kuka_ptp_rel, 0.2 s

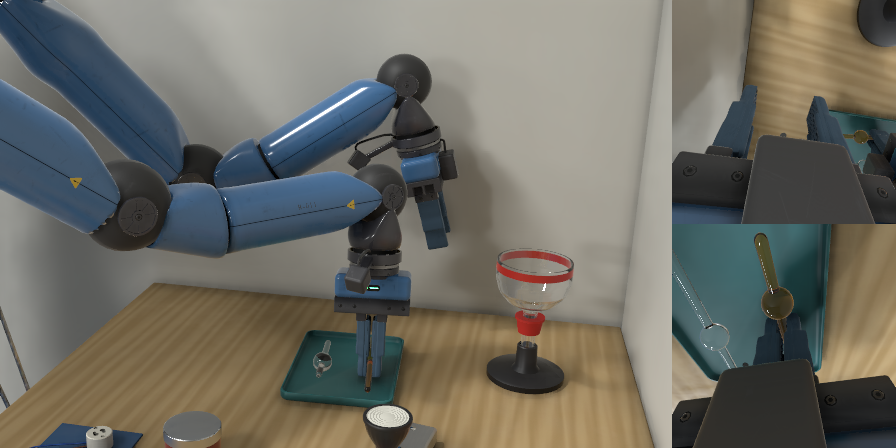R joints -34 46 47 -7 -97 -56, 590 89 20, -1 -15 -99, 100 -2 0, 7. L joints 5 37 87 0 -108 -11, 679 266 147, 26 2 -97, -10 -99 -5, 50. Torso joints 588. Camera 609 -895 512, -6 95 -29, 100 7 2

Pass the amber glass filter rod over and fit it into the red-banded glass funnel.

R: PTP_REL {A1 0.05, A2 -0.32, A3 3.03, A4 -0.05, A5 -2.66, A6 -0.39}
R: GRIP(0.0)
L: PTP_REL {A1 0.01, A2 0.76, A3 -0.04, A4 2.40, A5 -0.83, A6 1.88}
